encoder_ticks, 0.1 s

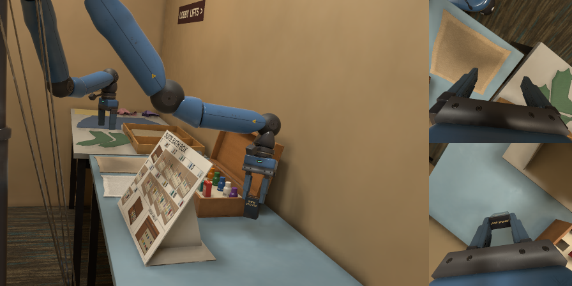R joints 29 32 54 -15 -96 -57, 486 -512 948, -27 -15 -95, -46 89 -1, 41. L joints 28 18 85 0 -102 -28, 490 430 981, 0 0 -100, 0 100 0, 94. Torso joints 845. Base. Camera -420 -1286 1344, 67 72 -20, 74 -66 11
2383,2407,2667,1874,961,1398,41,2362,2247,3011,2048,886,1734,94,845,0,0,2048

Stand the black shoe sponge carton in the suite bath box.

2371,2415,2660,1894,930,1497,39,2362,2247,3011,2048,886,1734,94,845,0,0,2048
